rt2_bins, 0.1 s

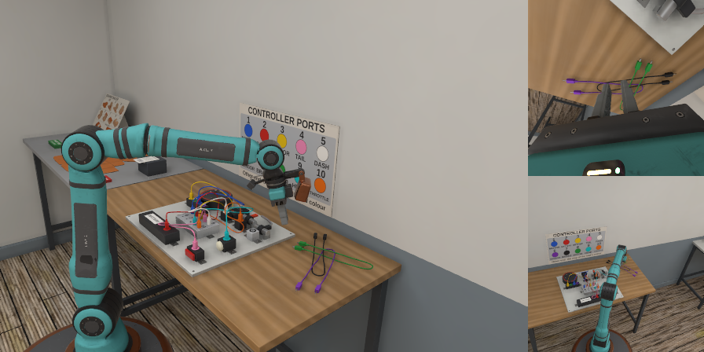R 503 -455 149, 15 -20 -97, 80 60 0, 19. Base. Camera -463 -1189 725, 72 61 -33, 66 -75 3

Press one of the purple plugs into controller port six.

0 128 118 121 119 126 97 212 128 128 128
